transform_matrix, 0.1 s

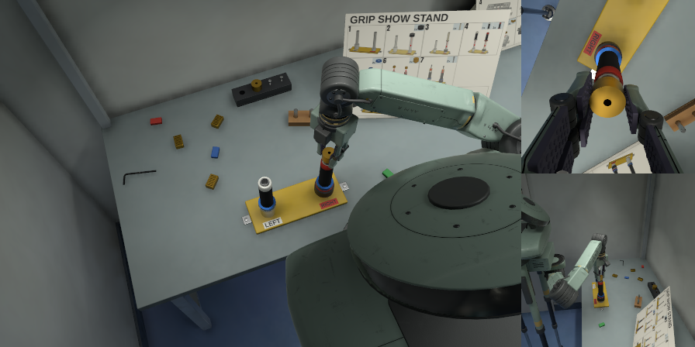R 496 -30 1019, 0 0 -100, 86 50 0, 29. Base. Camera 34 236 1893, 47 -10 -88, -32 -95 -6
matrix: -0.504 0.864 -0.004 0.496 0.864 0.504 0.005 -0.030 0.006 -0.001 -1.000 1.019; gripper: 0.029
base: 0.000 0.000 0.000

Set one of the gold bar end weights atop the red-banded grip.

matrix: -0.526 0.850 -0.004 0.496 0.850 0.526 0.004 -0.030 0.006 -0.001 -1.000 1.018; gripper: 0.001
